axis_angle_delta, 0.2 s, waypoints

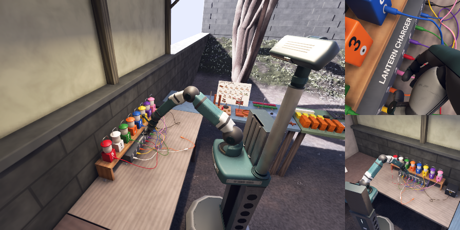R 662 -270 922, 61 36 -71, -19 -79 -58, 11, tips 18 29 106, 17 66 108, 6 44 73. Base. Camera 374 785 1752, 4 -86 -51, -100 -6 2

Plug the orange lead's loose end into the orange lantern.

position: -5.6 -3.5 -1.5; rotation: -0.92 -0.31 0.22 0.6; thumb: 0.0 0.0 0.0; index: 0.0 0.1 0.0; middle: 0.0 0.0 0.1
base: 0.0 0.0 0.0
